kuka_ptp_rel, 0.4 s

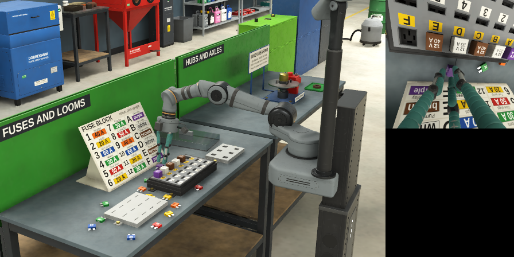R joints 35 -40 69 40 -9 80 -70, 710 22 870, 4 22 -97, -75 66 12, 23. Torso joints 751. Base. Camera -467 2002 1875, 43 -83 -35, -89 -46 0

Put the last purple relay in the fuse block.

PTP_REL {A1 3.96, A2 -1.43, A3 0.19, A4 1.12, A5 6.08, A6 -1.15, A7 -5.62}
GRIP(45.0)
